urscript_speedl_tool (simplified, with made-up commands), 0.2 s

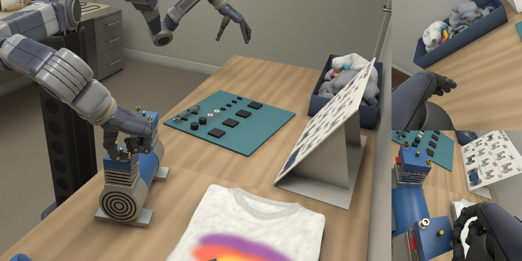R -114 448 675, 0 100 0, 81 0 59, 0, tips 12 36 107, 23 55 108, 7 43 70, -10 40 64, -22 40 57. L 170 451 1583, 0 100 0, -99 0 15, 96, tips 15 12 123, 21 -106 124, 4 -106 125, -13 -107 122, -28 -104 102. Base. Camera 1425, 2 49 87, 100 -5 0

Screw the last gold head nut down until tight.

right: speedl(in_tool([0.000, 0.000, 0.000, 0.00, 0.00, 0.00]), a=5)
right: rq_move(255)
right: set_thumb([0.008, -0.001, -0.001])
right: set_index([-0.005, 0.004, 0.001])
right: set_middle([0.000, 0.000, 0.000])
right: set_ring([0.000, 0.000, 0.000])
right: set_little([0.000, 0.000, 0.000])
left: speedl(in_tool([0.000, 0.000, 0.000, 0.00, 0.00, 0.00]), a=5)
left: rq_move(0)
left: set_thumb([0.000, 0.000, 0.000])
left: set_index([0.000, 0.000, 0.000])
left: set_middle([0.000, 0.000, 0.000])
left: set_ring([0.000, 0.000, 0.000])
left: set_little([0.000, 0.000, 0.000])
set_base([0.000, 0.000, 0.00])
